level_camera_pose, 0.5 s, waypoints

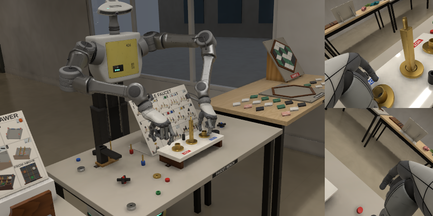R -32 546 1265, 0 100 0, 80 1 -60, 38, tips 13 14 127, 16 88 129, 6 47 80, -11 43 71. L 177 634 1564, -22 97 -11, -45 0 89, 37, tips 13 -14 127, 16 -88 128, 7 -47 79, -11 -43 70. Base. Camera 717, -2 30 95, 100 6 0
R492636566500600500580501440038t500500500i500500500m500500500r500500500 L544658641478597489455500589037t500500500i500500500m500500500r500500500 B500500500

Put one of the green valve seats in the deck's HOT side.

L544640641478597489455500589037t500501500m500499501r500500501
